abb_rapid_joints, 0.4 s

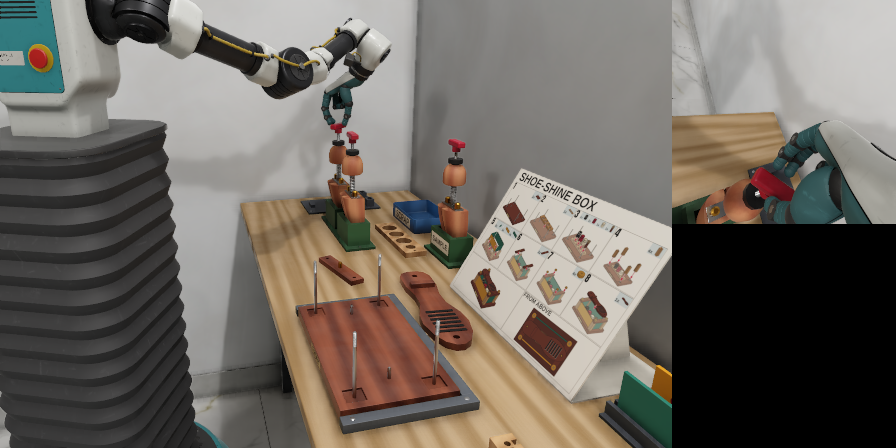R joints 55 37 53 61 -107 -77, 534 -453 312, 1 1 -100, 38 92 1, 28, tips 15 25 125, 24 68 125, 6 69 125, -10 40 66, -21 39 60. Torso joints 453. Base. Camera -978 -707 536, 93 16 -33, 17 -99 -1
MoveAbsJ [55.1,36.6,52.7,61.1,-107.3,-76.9], vmax, fine, tool0;
g_MoveTo 28.2;
Set_thumb [15.2,25.2,124.5];
Set_index [23.9,68.1,125.3];
Set_middle [6.1,68.7,125.3];
Set_ring [-10.0,40.4,66.2];
Set_little [-21.2,39.4,59.5];
Set_torso [453.5];
Set_base [0.0,0.0,0.0];

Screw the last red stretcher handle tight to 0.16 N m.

MoveAbsJ [54.4,36.4,52.4,60.7,-106.2,-76.6], vmax, fine, tool0;
g_MoveTo 13.6;
Set_thumb [15.3,32.9,124.5];
Set_index [23.9,60.2,125.3];
Set_middle [6.1,60.6,125.3];
Set_ring [-10.0,40.4,65.5];
Set_little [-20.9,39.4,59.6];
Set_base [0.0,0.2,0.0];
